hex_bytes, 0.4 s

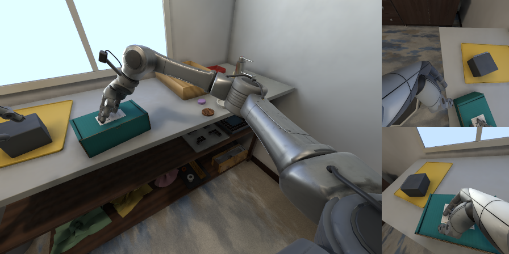R -298 293 421, -35 70 -62, -60 34 72, 12, tips 15 30 134, 17 70 135, 7 47 80, -11 43 71. L -366 190 238, 10 66 74, 58 -64 50, 19, tips 15 -26 134, 17 -75 135, 7 -47 80, -11 -43 71. Base. Head -22 38. Camera 392, 0 62 79, 100 0 0

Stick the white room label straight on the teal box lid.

89C77C6F6800800800DDD8008008008037F1803800800800800800800800800800800800800D13800800800800800800800800800800800800800800800800800
